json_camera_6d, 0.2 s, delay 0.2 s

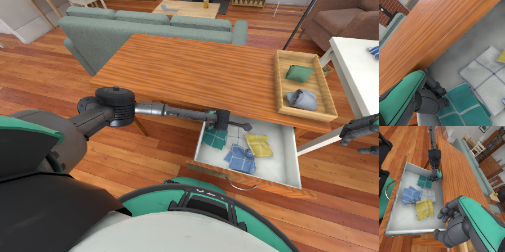R 454 54 345, 6 50 86, -72 -58 39, 23, tips 15 28 124, 21 66 126, 4 66 126, -12 66 121, -27 68 110. L 140 6 656, -7 55 83, -26 80 -54, 0, tips 15 -38 125, 22 -52 126, 4 -51 127, -13 -47 122, -28 -49 110. Base. Head 15 54. Camera 1277, -3 -49 -87
{"right": {"position": [0.454, 0.054, 0.345], "rotation": [-0.692, 0.646, -0.322, -0.719, -0.577, 0.387], "gripper": 0.023, "thumb": [0.015, 0.028, 0.124], "index": [0.021, 0.066, 0.126], "middle": [0.004, 0.066, 0.126], "ring": [-0.012, 0.066, 0.121], "little": [-0.027, 0.068, 0.110]}, "left": {"position": [0.140, 0.006, 0.656], "rotation": [0.962, 0.258, -0.087, -0.263, 0.797, -0.543], "gripper": 0.000, "thumb": [0.015, -0.038, 0.125], "index": [0.022, -0.052, 0.126], "middle": [0.004, -0.051, 0.127], "ring": [-0.013, -0.047, 0.122], "little": [-0.028, -0.049, 0.110]}, "base": [0.000, 0.000, 0.000], "head": [0.263, 0.942]}

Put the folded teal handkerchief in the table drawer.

{"right": {"position": [0.454, 0.054, 0.345], "rotation": [-0.692, 0.646, -0.322, -0.719, -0.577, 0.387], "gripper": 0.023, "thumb": [0.015, 0.027, 0.124], "index": [0.021, 0.067, 0.126], "middle": [0.004, 0.066, 0.125], "ring": [-0.012, 0.066, 0.121], "little": [-0.027, 0.068, 0.109]}, "left": {"position": [0.142, 0.008, 0.667], "rotation": [0.962, 0.258, -0.084, -0.263, 0.811, -0.523], "gripper": 0.000, "thumb": [0.018, -0.063, 0.115], "index": [0.020, -0.036, 0.120], "middle": [0.004, -0.042, 0.122], "ring": [-0.013, -0.047, 0.122], "little": [-0.028, -0.049, 0.110]}, "base": [0.000, 0.000, 0.000], "head": [0.262, 0.942]}
